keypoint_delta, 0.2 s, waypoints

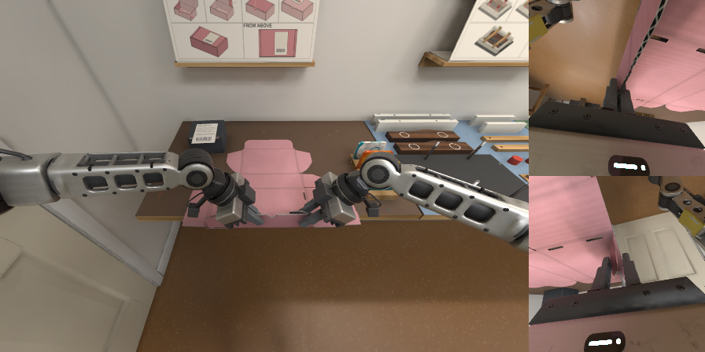R 99 438 266, -57 82 0, 1 0 -100, 21. L -16 435 260, 53 85 0, -1 0 100, 3. Base. Head 0 47. Camera 481, 0 73 68, 100 0 0

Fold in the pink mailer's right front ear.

R485499500504502505504502495 L500500500501500496501500505 B500500500 E500500
